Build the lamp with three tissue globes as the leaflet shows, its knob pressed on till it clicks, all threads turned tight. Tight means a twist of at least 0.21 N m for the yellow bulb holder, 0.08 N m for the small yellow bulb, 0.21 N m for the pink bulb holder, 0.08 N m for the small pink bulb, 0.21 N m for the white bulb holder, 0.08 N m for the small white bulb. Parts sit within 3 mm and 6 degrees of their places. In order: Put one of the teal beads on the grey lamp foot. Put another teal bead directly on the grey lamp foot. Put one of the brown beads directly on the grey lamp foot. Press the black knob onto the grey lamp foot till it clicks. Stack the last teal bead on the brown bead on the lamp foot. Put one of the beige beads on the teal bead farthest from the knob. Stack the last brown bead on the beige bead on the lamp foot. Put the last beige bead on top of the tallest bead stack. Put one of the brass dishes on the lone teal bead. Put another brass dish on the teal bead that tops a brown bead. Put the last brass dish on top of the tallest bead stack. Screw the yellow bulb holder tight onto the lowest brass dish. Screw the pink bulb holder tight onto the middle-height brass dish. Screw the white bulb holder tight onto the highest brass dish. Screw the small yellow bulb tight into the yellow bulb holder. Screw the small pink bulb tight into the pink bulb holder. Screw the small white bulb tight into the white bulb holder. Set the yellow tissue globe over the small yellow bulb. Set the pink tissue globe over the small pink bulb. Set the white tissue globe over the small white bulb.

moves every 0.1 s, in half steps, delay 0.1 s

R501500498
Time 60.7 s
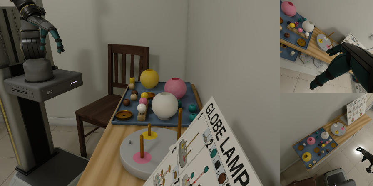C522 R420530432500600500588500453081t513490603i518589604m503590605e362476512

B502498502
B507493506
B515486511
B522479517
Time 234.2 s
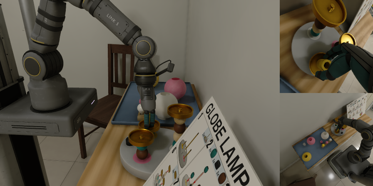C522 R506579392497590544506544410041t513512604i517565605m503566605e441481415

R508500505500370500500
R506500505500370500500
R505500507500370498500e491504469
R503498506500370498500
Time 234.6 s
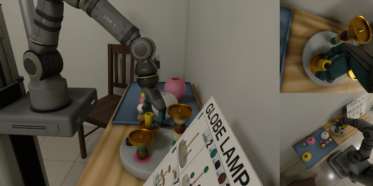C522 R506579392464590524574544449041t513512604i517565605m503566605e440482411

R501498506500370500500
R501498508500368500500
R499500508500368500500
R497500508500370500500
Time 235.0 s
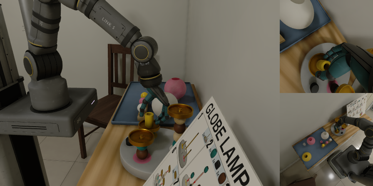C522 R506579393458590490588543519041t513512604i517565605m503566605e439483405

R493500505500370500500
R493500505502370500500
R492500503502370502500
R492500501500370502500e504516464
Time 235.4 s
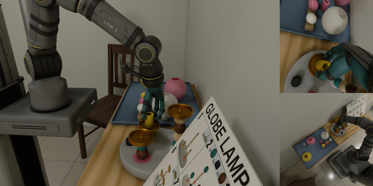C522 R505579393477590463547543577041t513512604i517565605m503566605e440485399

R492500499500368500500
R492500497500368500500
R492500497500370500500
R492500495500370500500
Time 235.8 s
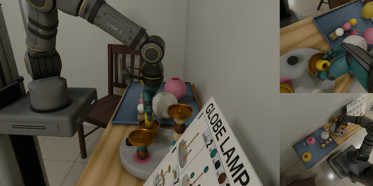C522 R505579393511590458477544587041t513512604i517565605m503566605e440488394

R493500493500372500500
R495500493500382500500
R497500494500398500500
R500500496500434500500
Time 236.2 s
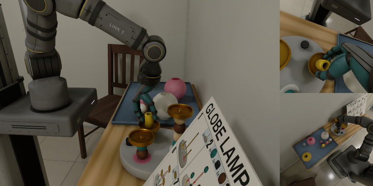C522 R505579392535590474428544554041t513512604i517565605m503566605e440489392

R500500498500468502500
hold
hold
hold
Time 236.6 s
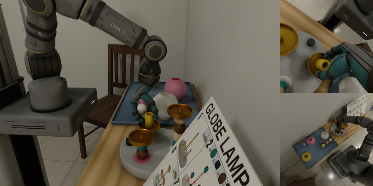C522 R505579392539590482418543537041t513512604i517565605m503566605e440489391

Rt500505500i500495500m500495500
R502498500
Rt500505500i500495500m500495500
Rt500504500i500495500m500495500
Rt500504500i500495500m500495500
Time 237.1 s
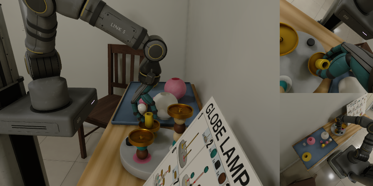C522 R505579392539590482418543537031t513517605i517560605m503561605e440489391

Rt500499500i501500500m500495500
Rm500495500
Rt500506499i500494499m500498499
Rt501519496i499486497m501495498
R500500498500504498500t502526492i499482494m501492496
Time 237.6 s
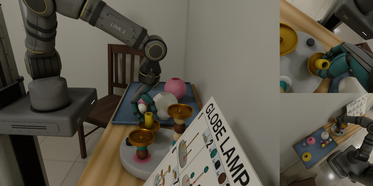C522 R505579392539590482418543537027t513518605i518559606m503557606e440489391

R502500500500524498500t502524493i499484495
R502500500498552498500t502524492i499483494m500491496
R504498502498584500500t503528490i499482494m500489496
R506498505498610500500t504530488i499480492m501488495
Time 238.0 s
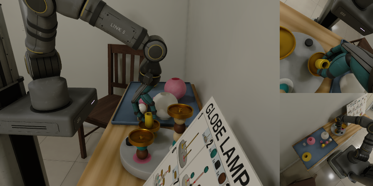C522 R505579392535590475427543553025t512520604i518557605m503557605e441489392

R508500505500624498500t505532487i499479492
R508500503498630498500
R508498501498632498500
R508498499498632500500
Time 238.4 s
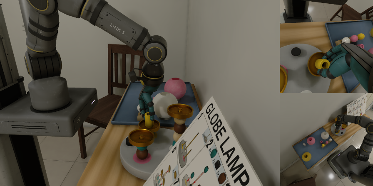C522 R505579392508590458482543589024t511520604i519557605m504557605e441488395

R508498497498632500500
R506498497496630500500
R507498495496630500500
R505498494496630500500
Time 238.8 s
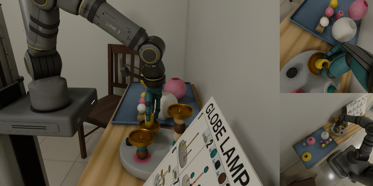C522 R506579392478590463544543579024t511520604i519557605m504557605e441486398

R503498494498632502500
R503498494498630502500t507531487m500487495
R501498494498630502500
R499498494498630502500
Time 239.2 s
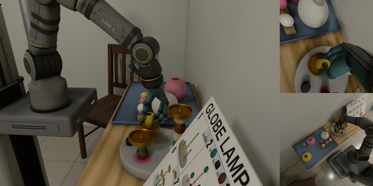C522 R506579392458590491588543522024t511520604i519557605m503557605e440483404

R499498494500630504500
R497498494500630504500
R496498496500630504500
R494498495500632502500
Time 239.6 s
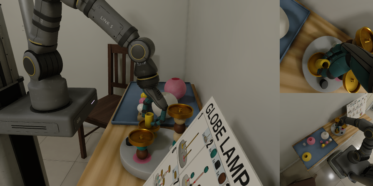C522 R506579391467590527571543445024t512520604i519557605m503557605e439481412

R494498497500632502500e506500515
R494498499502628502500
R494498499502618502500
R496498502502608502500
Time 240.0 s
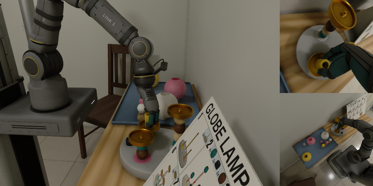C522 R505579391497590542510543410024t511521604i519557605m503557605e440481415

R496498502504594502500
R496500502504580502500t510531487i498478492
R496500502504568502500
R498500502504560500500
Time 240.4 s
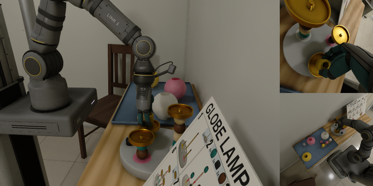C522 R505579391518591538465542416024t508521604i520557605m503558605e442481416

R498498502504550500500t514531487
R498498502504542500500
R498498500506528501500t517530487i495478491m501486495
hold
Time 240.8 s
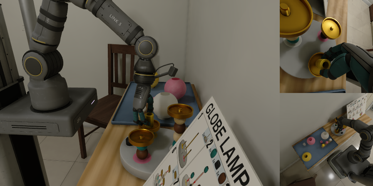C522 R505579392530591530439542433022t506522603i521556605m503558605e443482417

hold
Rt518531487i501478492m501489496
R507500495m501494498
Rt512524492i502483495m500496499
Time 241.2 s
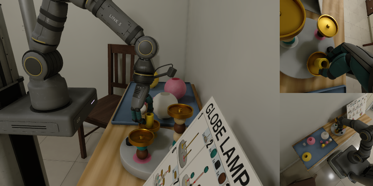C522 R504579392530591530436542436020t510522604i516557605m503551604e443482417

Rt503508498i499494498m500501500
Rt498499500i497500500m500503501
Rt499499500i497500500m500504501
Rt500498500i498501500m500505501
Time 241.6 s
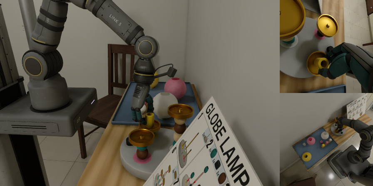C522 R504579392530590530436543436021t510521604i516559605m503550603e443482417

Rt500498500i499501500m500506501
R503496494t501494500i500505500m500509501
R495480489t504491500i501509500m501513501
R486458484500498500500t505492500i502508500m501511501
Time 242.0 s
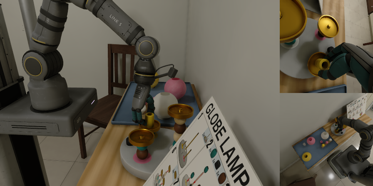C522 R505579392531590531436544437030t508517604i514562605m502557604e443482416

R478436478498486502500t503497501i503502500m501506501
R473418471498472502500i503499500m500501500
R471410467498462502500i502498500
R471408467498456504500t500501500
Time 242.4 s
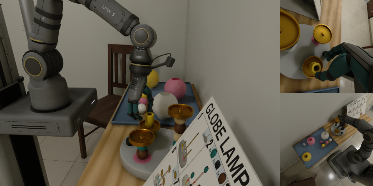C522 R501569388528590532441543432044t513511605i517568605m503567605e437479417

R473410469496454504500
R473412469496454504500
R475416471496456502500
R475418471496456502500
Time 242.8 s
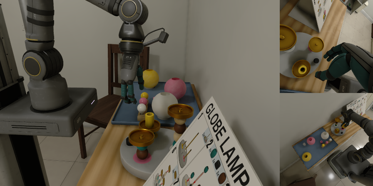C522 R495551382516592537464540416042t513512605i518567605m503567605e425476419

R477420473496454502500
R479422476496454502500
R486422482496454502500
R493420493496456502500
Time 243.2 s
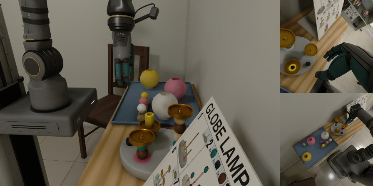C522 R491537377505593537489538408042t513512605i518567605m503567605e419475420

R500420504496456502500
R505422511496454500500
R508426519496454500500
R509428527496454500500
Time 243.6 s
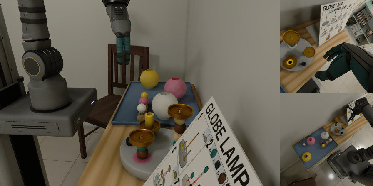C522 R490523378495594535515535407042t513512605i518567605m503567605e416475421

R512436540496456500500
R515446550496456500500
R520460558496454498500
R521472565496454498500
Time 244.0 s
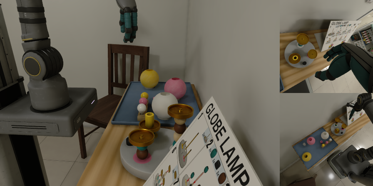C522 R492512385486595529540532414042t513512605i518567605m503567605e414475422

R523486569496454498500
R523496567496458498500
R515500546498472498500
hold
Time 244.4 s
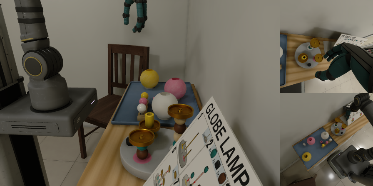C522 R495509396481596523560530426042t513512605i518567605m503567605e413475423

R502500504502496500500
hold
R502500498
R504500502500498500500
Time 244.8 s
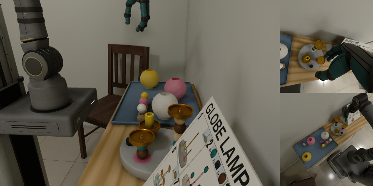C522 R496509399480596522565529430042t513512605i518567605m503567605e412475423

R510504523498484500500
R517510546498470498500
R521516563498458498500
R523522567498456496500
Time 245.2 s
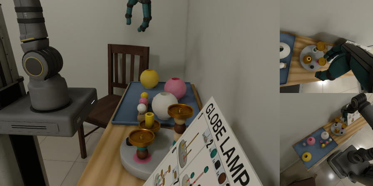C522 R497510402479596519571529435042t513512605i518567605m503567605e412475423

R521524567498454496500
R521528565498454496500
R521530565498454496500
R521532563498456496500
